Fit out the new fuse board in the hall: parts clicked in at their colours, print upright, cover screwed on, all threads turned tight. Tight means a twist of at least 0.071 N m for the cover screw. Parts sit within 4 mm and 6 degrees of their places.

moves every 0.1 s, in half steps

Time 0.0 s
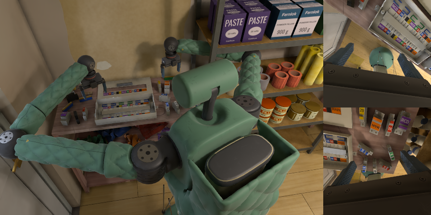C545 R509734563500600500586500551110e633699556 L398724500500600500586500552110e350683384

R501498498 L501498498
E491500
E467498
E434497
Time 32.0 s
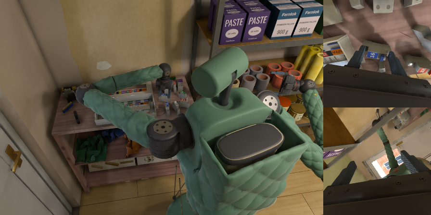C545 R649717516401495513490592463110e708769393 L498772551500600500596500472047e394705480

hold
hold
hold
L499498496
L499484496
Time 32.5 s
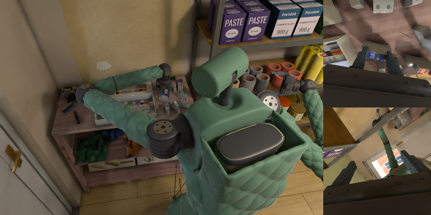C545 R649717516401495513490592463110e708769393 L498772551500600500596500472044e394705480

L499462499e503478506
L499426499e500458506
L496400496e496448501
L482406490500506500500e486452489
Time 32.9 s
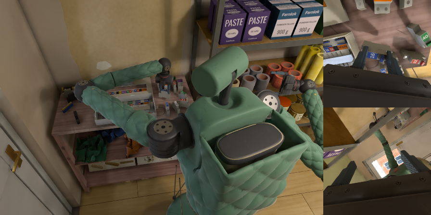C545 R649717516401495513490592463110e708769393 L498759551500600500596500472044e393698480

L461430485500516500500
L425462475500528500500
L394484466500538500500
L375496461500544500500
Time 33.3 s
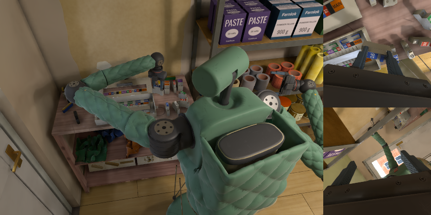C545 R649717516401495513490592463110e708769393 L487750547500600500591500459044e384693468

L370498459500546500500e439498395
Re504500507 L370498459500548500500e444492392
L373498459500548500500e451494393
L372498458500548503500e457502394
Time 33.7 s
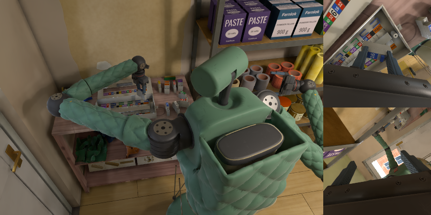C545 R649717516401495513490592463110e708769393 L457750538501600500569499427044e372692445

L370494459501548501500e464494395
L370498459500548500500e470494398
L370498459500548500500
L377498461500546500500
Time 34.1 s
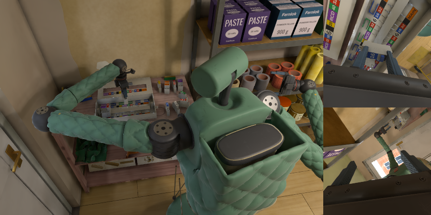C545 R649717516401495513490592463110e708769393 L429750530501600500540500408044e365691422

L386498464500542503500
L414496472500532503500
L449496483500520500500
L475496491500510500500
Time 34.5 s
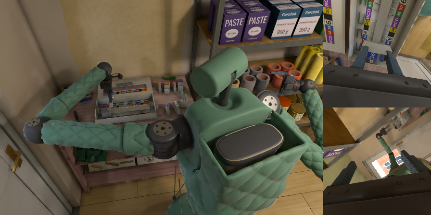C545 R649716516401495513490592463110e708769393 L411750524500600500517500401044e362692408

hold
hold
hold
L504512499e500496506
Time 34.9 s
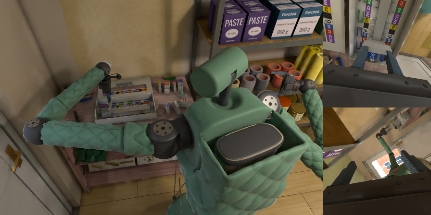C545 R649717516401495513490592463110e708769393 L410750524500600500516500401044e362692407

L504530499500502500500
L504550499
L501562499
L499558499501500501500
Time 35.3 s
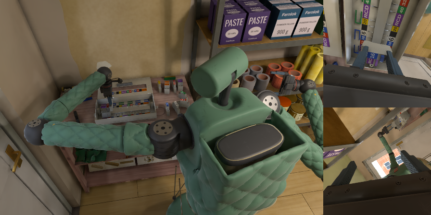C545 R649717516401495513490592463110e708769393 L410760524500600500515500401044e363694408

L497546497
L499534496
L500526497
L499516499
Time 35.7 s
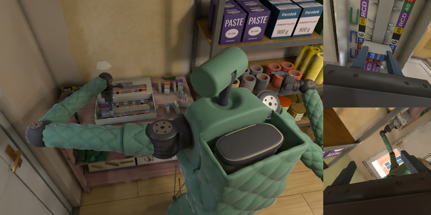C545 R649716516401495513490592463110e708769393 L409769524500600500515500401044e363697408

L501514499
L501516499
L501520499
L501522499
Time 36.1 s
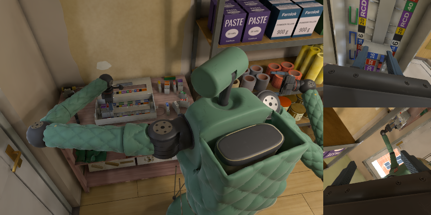C545 R649716516401495513490592463110e708769393 L409771524499600500515500401044e363698409

L501528499
hold
hold
L500530497
